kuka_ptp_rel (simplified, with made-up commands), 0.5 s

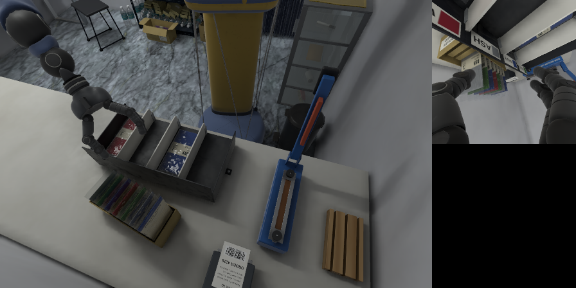R joints 97 71 -119 117 -24 -2 9, 745 -306 208, 46 54 -71, -57 79 23, 114, tips 0 -69 177, 15 68 178, -15 67 178. Torso joints 831. Base. Camera 1087 39 756, -53 -9 -84, -9 100 -5

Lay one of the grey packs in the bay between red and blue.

PTP_REL {A1 -7.30, A2 -2.12, A3 0.95, A4 -14.51, A5 15.19, A6 19.89, A7 -18.03}
GRIP(114.8)
SET_torso({t1 3.4})
